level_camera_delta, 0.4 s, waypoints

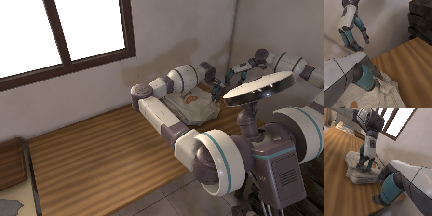R 462 796 1371, -23 97 -3, -97 -22 8, 40, tips 21 28 153, 30 88 155, 6 88 154. L 322 846 1259, -10 99 -9, -75 -13 -64, 3, tips 14 -55 151, 31 -64 155, 6 -92 155. Base. Camera 962, -2 58 81, 100 3 0

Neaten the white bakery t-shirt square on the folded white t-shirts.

R500500500500500500499t500500500i500500500m500500499 L512502507503500497497t511473488i497525488m500501500 B500500500
